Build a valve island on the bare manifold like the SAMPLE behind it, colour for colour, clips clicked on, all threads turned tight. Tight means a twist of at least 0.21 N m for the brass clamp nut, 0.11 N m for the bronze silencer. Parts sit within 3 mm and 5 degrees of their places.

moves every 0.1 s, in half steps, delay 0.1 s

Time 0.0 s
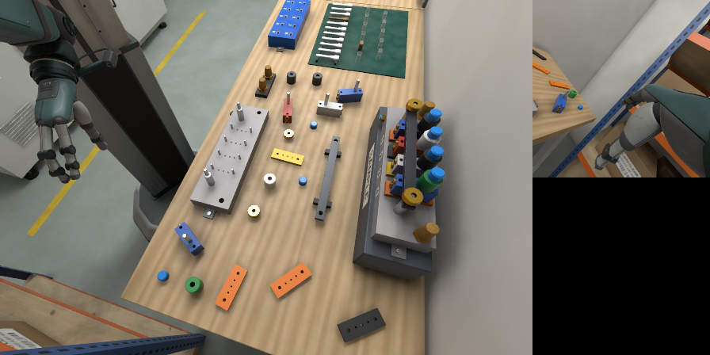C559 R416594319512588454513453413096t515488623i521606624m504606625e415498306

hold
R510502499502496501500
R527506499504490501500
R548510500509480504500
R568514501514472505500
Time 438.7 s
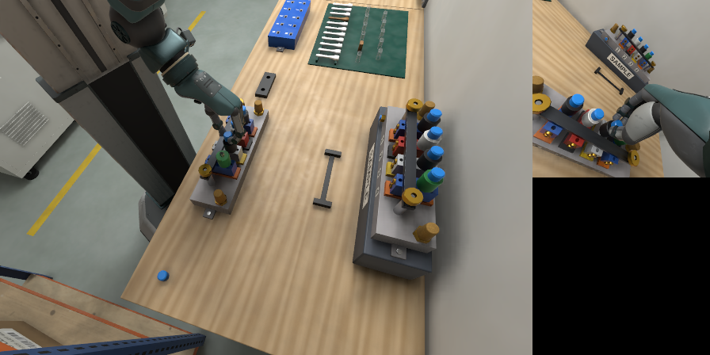C559 R478604340499600492590498457010t516533624i521557625m504558625e479470336

R499506502
R499508502
hold
R498504500
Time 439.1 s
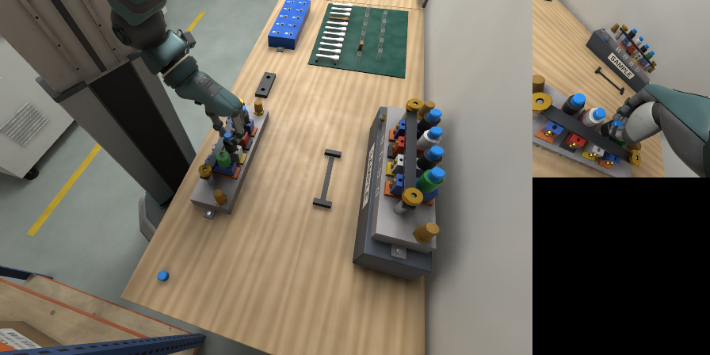C559 R478606340499600492590498457010t515533624i521557625m504558625e480472336

hold
hold
Rt501508498i499495498m500495497
Rt500503499i500498499m500498499
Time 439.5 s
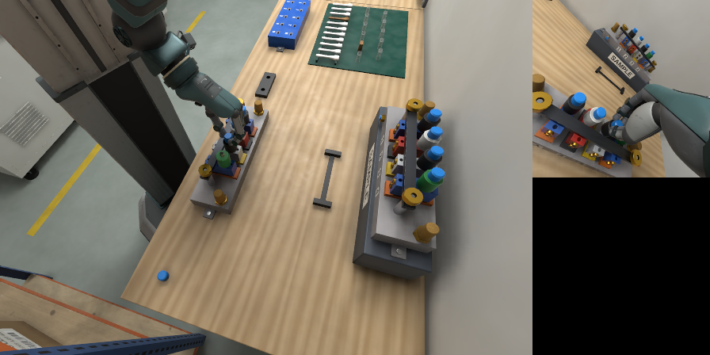C559 R478606340499600492590498457010t515533624i521557625m504558625e480472336

Rt500499500i500501500m500501500
Rt500497500i500503500m500503500
Rt500495500i500505500m500505500
Rt500489500i500513500m501512500
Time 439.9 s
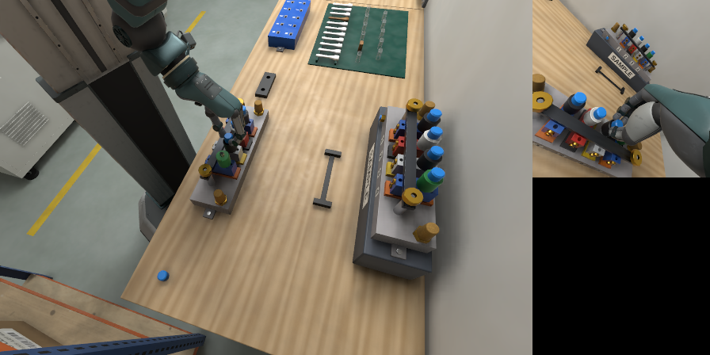C559 R478606340499600492590498457015t515531624i521560625m504561625e480472336

Rt500493500m501512500
Ri500506500m500506500
Rm500500499
Rm500498500
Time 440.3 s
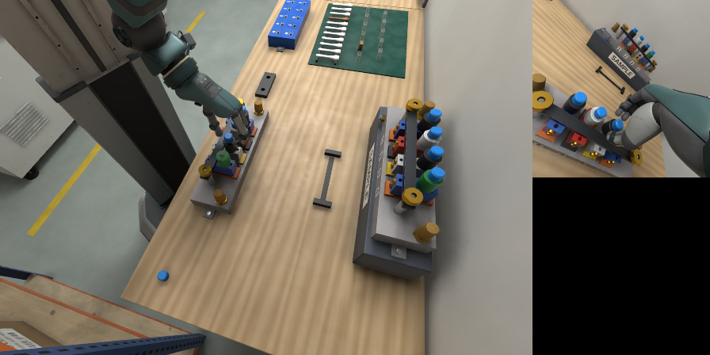C559 R478606340499600492590498457033t515523624i521571625m504571625e480472336

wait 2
R500496500
R500478500
R497462495500502500500
R484466471502514500500
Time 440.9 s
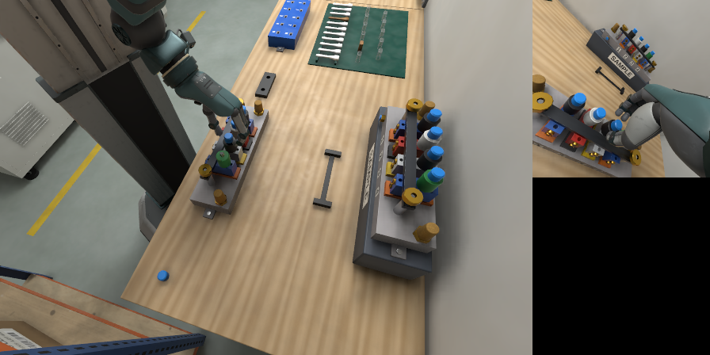C559 R478602340499600492590498456033t515523624i521571625m504571625e479467336

R473484441502526500500
R463504421502534500500
R459516411502536500500
R456524408502536500500
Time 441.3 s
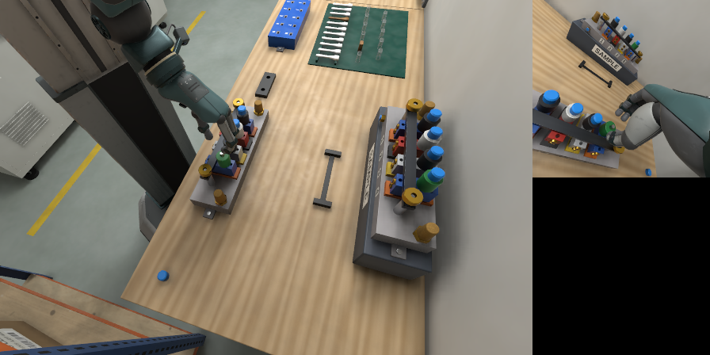C559 R471601325498600495578498438033t515523624i521571625m504571625e469466324

R454530406502536500500
R453534405501536498500
R453538405501534498500
R454540406502532500500
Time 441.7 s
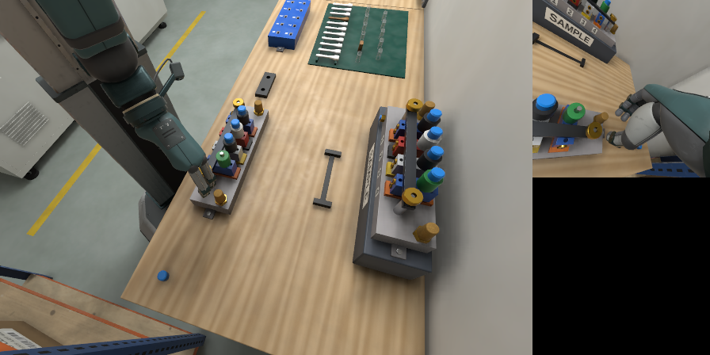C559 R462608306498600497560499420033t515523624i521571625m504571625e455471310

R454540408502530500500
R454540408501528498500
R454540408501526498500
R455538410501524498500
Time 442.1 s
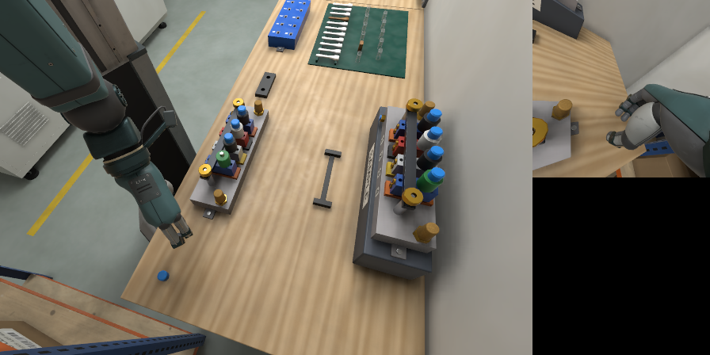C559 R455616290499600499544499410033t515523624i521571625m504571625e443477302

R459536418500520498500
R468532440500514500500
R478526462500510500500
R488514484
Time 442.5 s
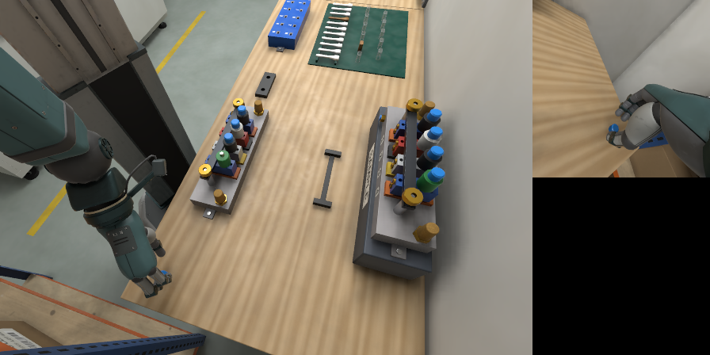C559 R447624274500600500531500405033t515523624i521571625m504571625e435483298

R497504495
hold
hold
hold
R498510500
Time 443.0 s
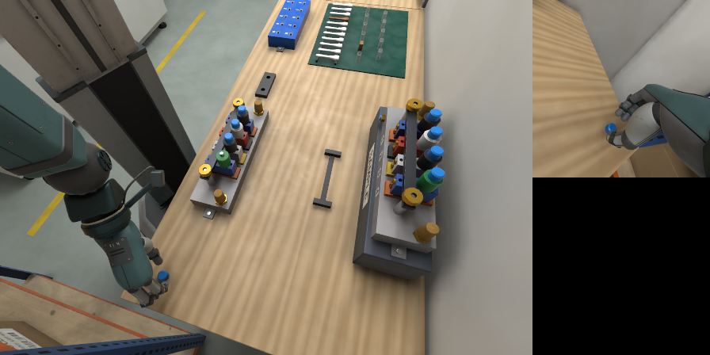C559 R447625274500600500531500405033t515523624i521571625m504571625e435484298

R498520500
R500524500
R501522498
R500514500
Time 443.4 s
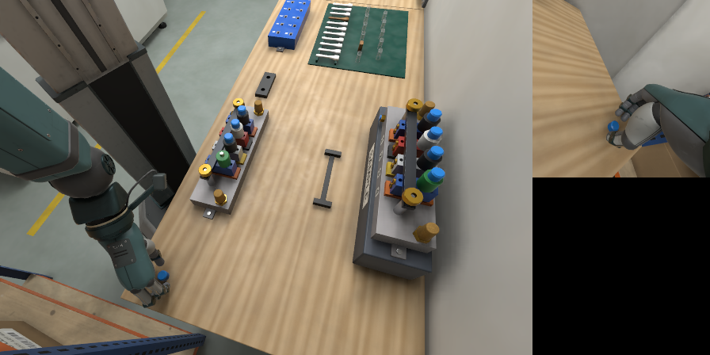C559 R447628273500600500531500405033t515523624i521571625m504571625e435488298

hold
R500500500
hold
Rt500504500i500495500m500495500
hold
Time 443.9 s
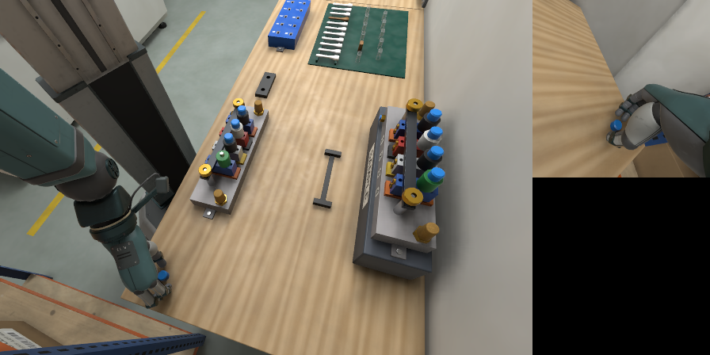C559 R447630273500600500531500405028t515525624i521568625m504568626e435489297

Rt500504500i500495500m500495500
Rt500504500i500495500m500495500
Ri500495500m500495500
Rt500504500i500495500m500494500
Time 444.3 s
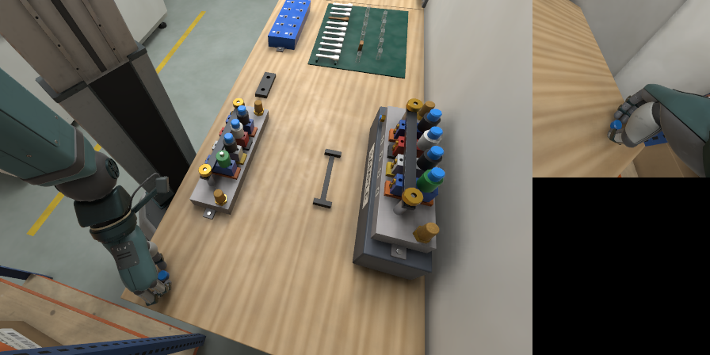C559 R447630273500600500531500405019t515529624i521563626m504562626e435489297

Rt500504500i500494500m500494500
Rt500504500i500494500m500494500
Rt500499500m500499500
Rt500505499i499497499m500498499
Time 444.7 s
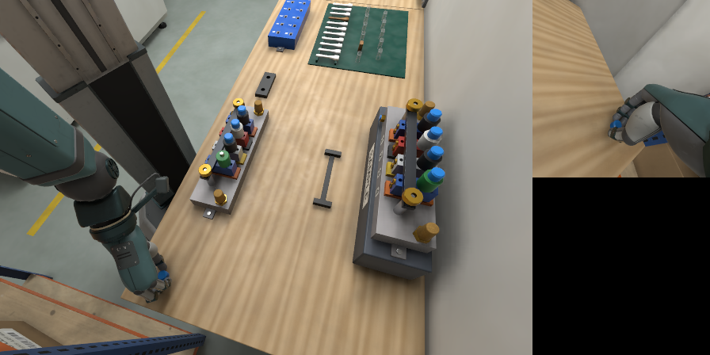C559 R447629273500600500531500405013t515529625i522558626m504558626e435489297

Rt501511497i499495498m500497498
Ri499496498
Rt501512497i500494498m500496498
Rt500510497
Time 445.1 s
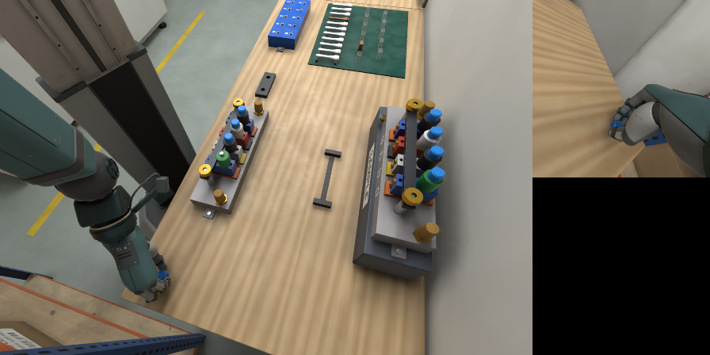C559 R447630273500600500531500405011t516531624i521557626m504558626e435489297

Rm500495498
hold
hold
R504486507500498500500
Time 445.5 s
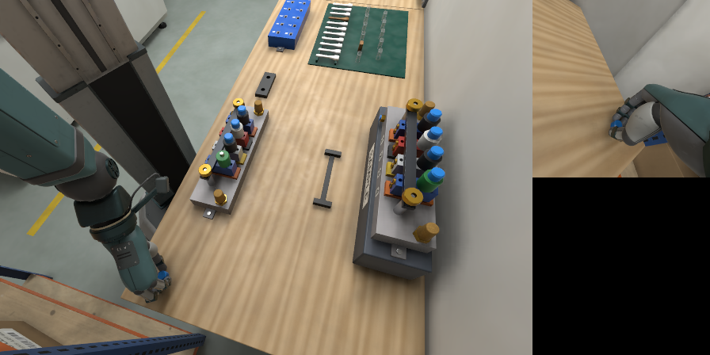C559 R447629274500600500531500405011t515532624i522557626m504558626e435489297

R509470520500496500500
R521460544500490500500
R534460568500486500500
R541458580500482500500
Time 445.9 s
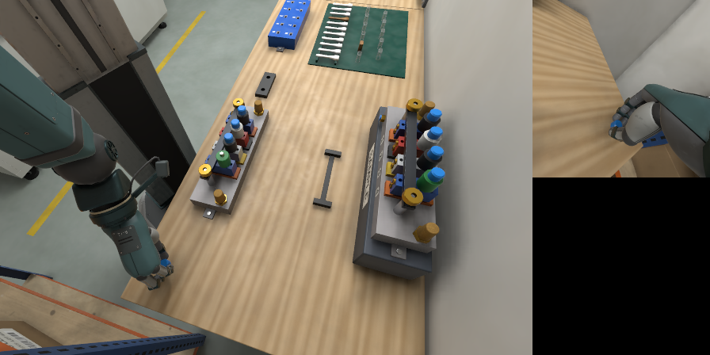C559 R452621284500600499538499407011t515532624i522557626m504558626e440482300

R544454586500480500500t501512497i499493497
R546454585500478500500t501513497i499492497m501495498
R547454587500476500500t501514496m501494498
R547456587502474500500
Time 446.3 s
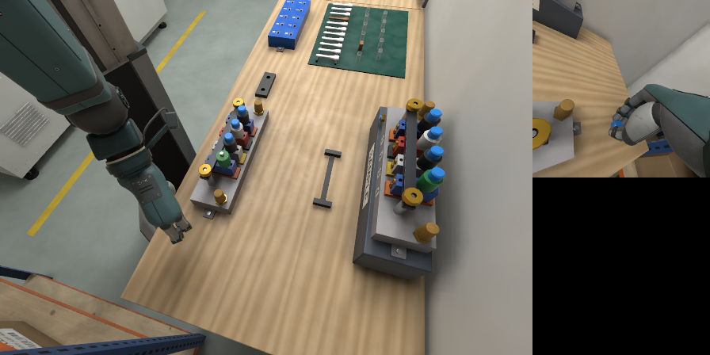C559 R459613299500600499551499414010t515532624i522557625m504558626e451474307

R547456587502474500500
R547458589502472500500
R548462591500470500500
R545466588500470500500
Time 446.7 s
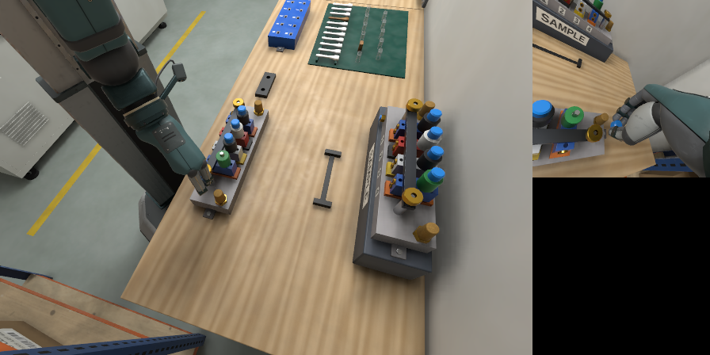C559 R468604318500600499567499426010t515532624i522557625m504558626e463467318

R541472580502472500500
R531492558502480500500
R519508534500488498500
R510512516t501512497i499493498
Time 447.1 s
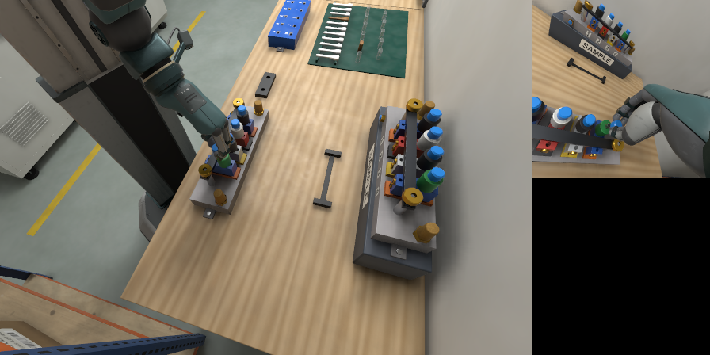C559 R475601330500600499578499437010t515532624i522557625m504558626e472465327

R503506505502498500500t501510497i499495498m500495497
Rm500495498
hold
hold
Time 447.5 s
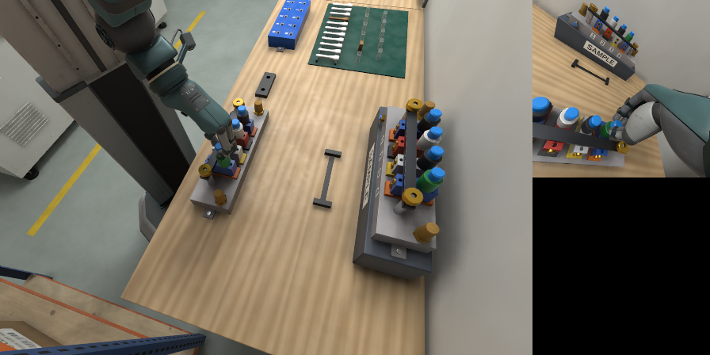C559 R475602331500600500578500438011t515532624i521557625m504558626e472466328

R500500500500498500500
R500500500497494503500
R500502502495490505500
R502504501493486506500
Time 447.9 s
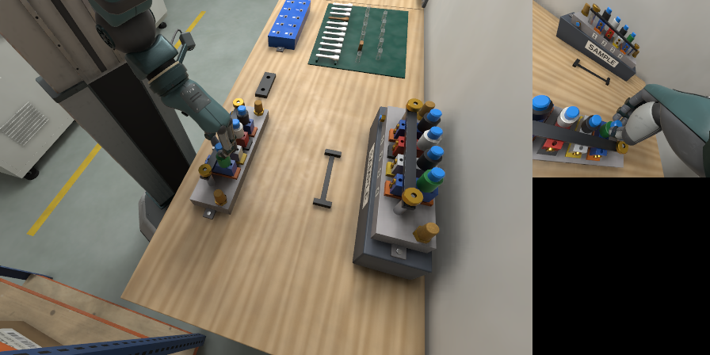C559 R475602331498600497581500442011t515532624i521557625m504558626e473466328

R502504501493486506500
R500502502495488505500
R500502500
R501502498499498502500
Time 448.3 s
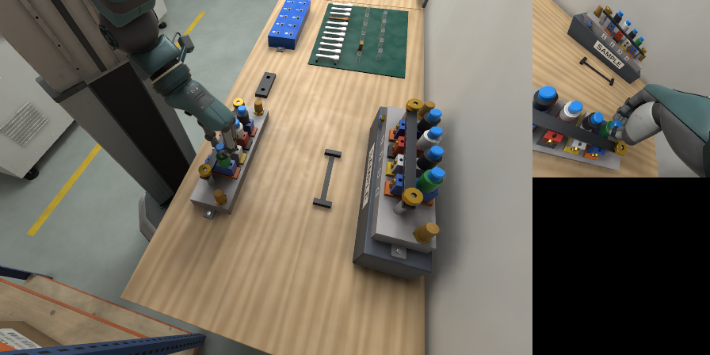C559 R475603331495600494585501447011t515532624i521557625m504558626e473466329

R501504496
R501504496
R501504498
R501504498
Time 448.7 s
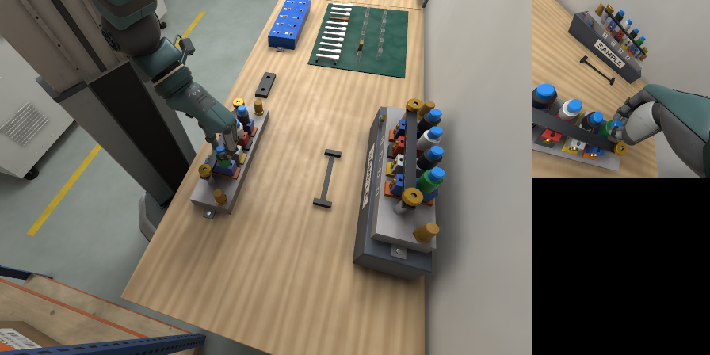C559 R475604330495600494585501447011t515532624i521557625m504558626e473467329

R500504498
R499504496
hold
R500504502
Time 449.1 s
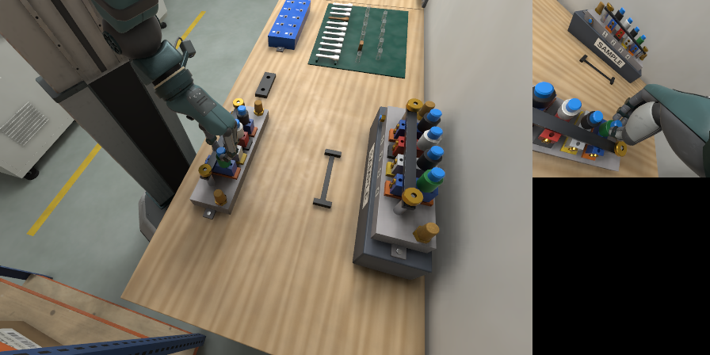C559 R475605329494600494585501447011t516532624i521557625m504557626e473467328

R501506504
R500508502
hold
hold
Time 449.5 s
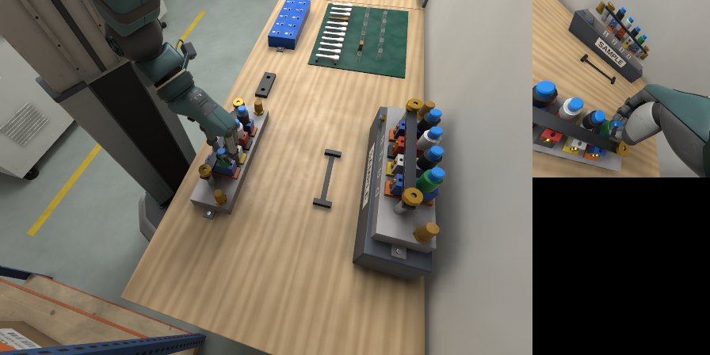C559 R475606330495600494585501447010t515532624i521557625m504558626e473469328

R500502500t500511497i500494498m500495497
Rt500512496i500493498m501494497
Rt500514496i499492498
Rt500507498i499497499m500497499
Rt501500500i500501500m499500500
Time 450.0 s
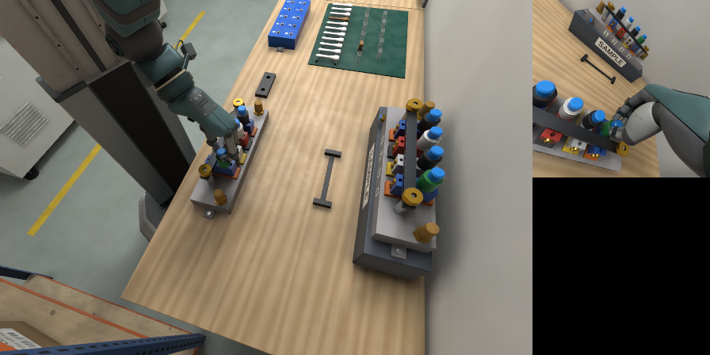C559 R475606330495600494585501447010t515532624i521557625m504557625e473469328

Rt501498500i500503500m499502500
Rt501496500i500504500m500504500
Rt500491500i500511500m500512500
Rt500493500m501511500
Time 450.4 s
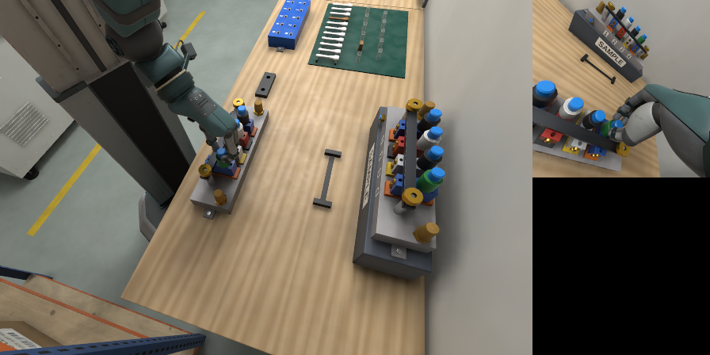C559 R475606330495600494585501447017t516528624i521560625m503561626e474469328

Rt500498500m501506500
Rt500501500i500502500
hold
hold
R500492500
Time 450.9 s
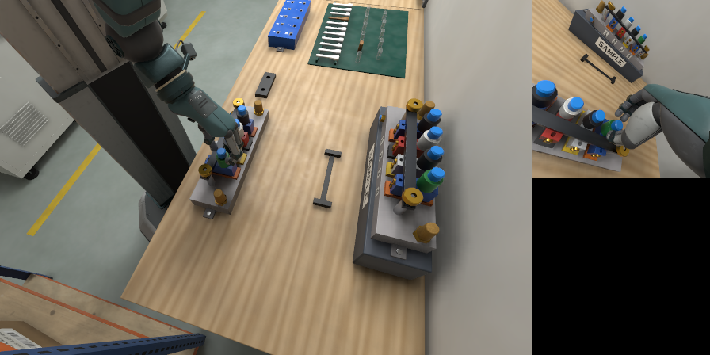C559 R475606330495600494585501447030t515524624i521569625m504569626e474469328

R498478500
R498470500
R500470500
R500478500
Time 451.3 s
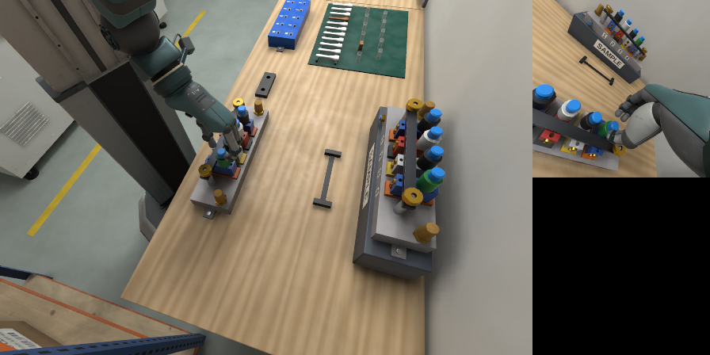C559 R475601330495600494585501447030t515524624i521569625m504569626e472463329

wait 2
R500500500
hold
Rt504502500i500504500m500501500
Rt528515497i501523500m499512503
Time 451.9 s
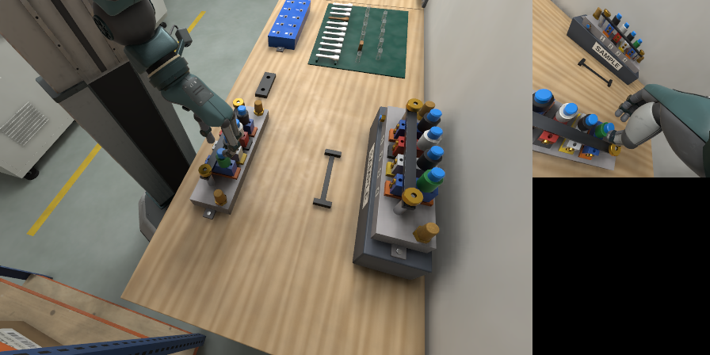C559 R475599330495600494585501447030t516525624i521570625m504569626e472462329

Rt547535485i503546493m499542502
Rt545552469i505563476m500568487
Rt519559457i504547475m501564476
Rt493548463i502523483m501539476
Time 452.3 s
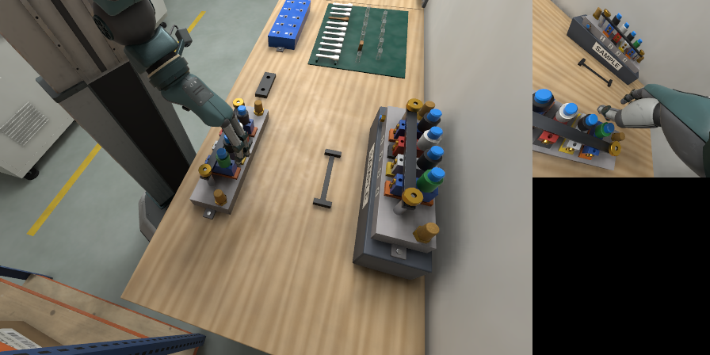C559 R475599330495600494585501447046t569566604i525628612m504626623e472462329

Rt487527479i500506494
Rt492508495i499500500m500504496
Rt498493506i494479515m499483512
Rt494478513i491446526m499430519
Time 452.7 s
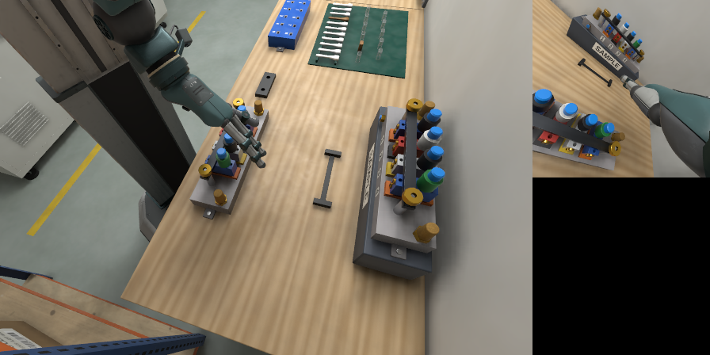C559 R475599330495600494585501447027t559601576i525637604m504650605e472462329

Rt483465511i492423519m501400487
Rt470457501i498433505m503420458
Rt472464495i501461497m502464457
Rt480476493m501493480
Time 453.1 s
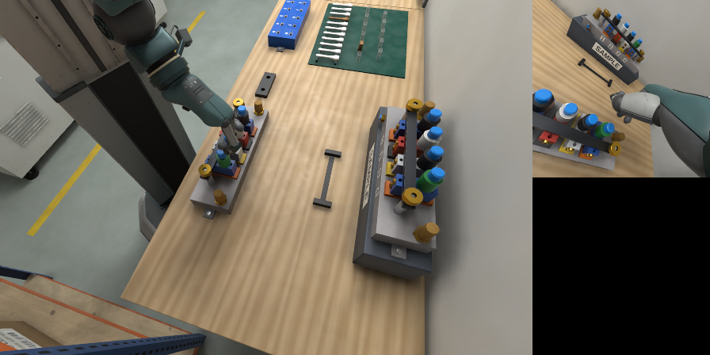C559 R475599330495600494585501447000t532556586i517552626m506545584e472462329

Rt492491496i500497499m500498493
Rt496498497i500498499m500500495
R500500500499502496500t498499499
R498500500498506490500t498498498i500499500
